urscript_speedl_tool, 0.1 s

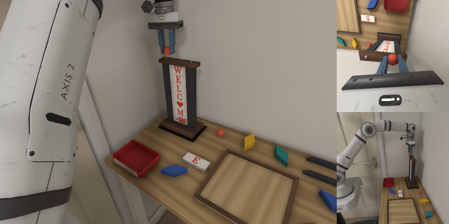R -17 176 688, 0 100 0, -89 0 46, 27. Base. Camera 526, -5 54 84, 100 8 0

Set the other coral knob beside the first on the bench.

speedl(in_tool([0.131, -0.183, 0.081, -0.01, -0.01, 0.50]), a=5)
rq_move(255)
set_base([0.000, 0.000, 0.00])
